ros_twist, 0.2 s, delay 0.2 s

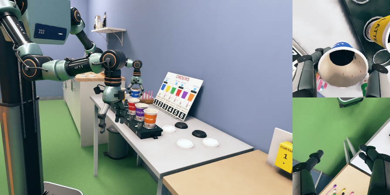R 588 -272 179, 0 0 -100, 19 98 0, 91, tips 0 -55 145, 12 53 147, -12 53 146. L 449 517 105, -1 1 -100, -99 -17 1, 54, tips 0 39 145, 12 -32 146, -12 -32 146. Base. Camera 854 -904 459, -21 95 -24, 97 24 7

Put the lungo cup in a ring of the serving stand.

right_twist: {linear: {x: -0.003, y: 0.009, z: 0.004}, angular: {x: -0.01, y: -0.01, z: 0.00}}
right_gripper: {position: 0.091}
right_thumb: {thumb_x: 0.000, thumb_y: 0.000, thumb_z: 0.000}
right_index: {index_x: 0.000, index_y: 0.000, index_z: 0.000}
right_middle: {middle_x: 0.000, middle_y: 0.000, middle_z: 0.000}
left_twist: {linear: {x: -0.003, y: 0.009, z: -0.003}, angular: {x: 0.00, y: 0.00, z: 0.00}}
left_gripper: {position: 0.039}
left_thumb: {thumb_x: 0.000, thumb_y: 0.000, thumb_z: 0.000}
left_index: {index_x: 0.000, index_y: 0.000, index_z: 0.000}
left_middle: {middle_x: 0.000, middle_y: 0.000, middle_z: 0.000}
cmd_vel: {linear: {x: -0.204, y: 0.177}, angular: {z: 0.00}}
